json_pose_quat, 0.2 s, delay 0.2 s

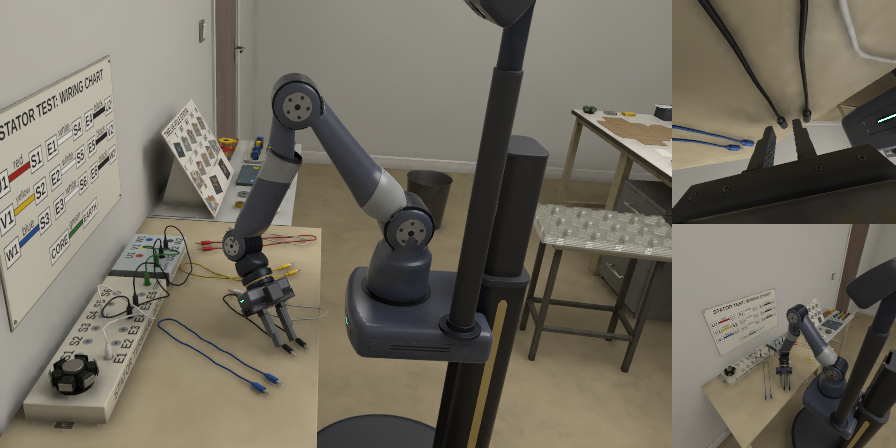R 312 157 25, -47 53 -71, -75 -66 0, 26. Base. Camera 274 1225 794, -4 -91 -42, -100 2 7
{"arm": {"position": [0.312, 0.157, 0.025], "rotation": [0.156, -0.842, 0.379, 0.350], "gripper": 0.026}, "base": [0.000, 0.000, 0.000]}

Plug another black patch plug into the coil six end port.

{"arm": {"position": [0.308, 0.161, 0.013], "rotation": [0.157, -0.842, 0.379, 0.349]}}
